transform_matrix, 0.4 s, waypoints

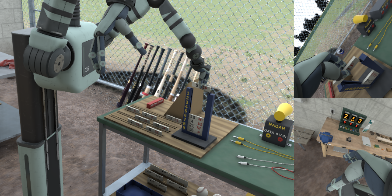R 398 -425 601, 48 -6 -88, -70 -63 -34, 81, tips 13 -10 103, 18 89 104, 3 90 105, -11 90 102. L 532 384 300, -2 0 -100, -45 -89 1, 4, tips 13 -31 105, 18 -47 106, 3 -47 105, -10 -46 102. Base. Camera 599 -1021 766, -22 90 -37, 96 26 7
right matrix: 0.535 -0.698 0.476 0.398 -0.772 -0.633 -0.060 -0.425 0.344 -0.335 -0.877 0.601; gripper: 0.081; thumb: 0.013 -0.010 0.103; index: 0.018 0.089 0.104; middle: 0.003 0.090 0.105; ring: -0.011 0.090 0.102
left matrix: 0.891 -0.454 -0.016 0.532 -0.454 -0.891 -0.004 0.384 -0.012 0.010 -1.000 0.300; gripper: 0.004; thumb: 0.013 -0.031 0.105; index: 0.018 -0.047 0.106; middle: 0.003 -0.047 0.105; ring: -0.010 -0.046 0.102
base: 0.000 0.000 0.000

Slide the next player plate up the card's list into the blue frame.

right matrix: 0.535 -0.697 0.477 0.398 -0.772 -0.633 -0.060 -0.426 0.344 -0.336 -0.877 0.600
left matrix: 0.902 -0.430 -0.034 0.532 -0.430 -0.903 -0.001 0.384 -0.031 0.016 -0.999 0.285; gripper: 0.000; thumb: 0.012 -0.041 0.101; index: 0.017 -0.039 0.103; middle: 0.003 -0.046 0.104; ring: -0.010 -0.044 0.102
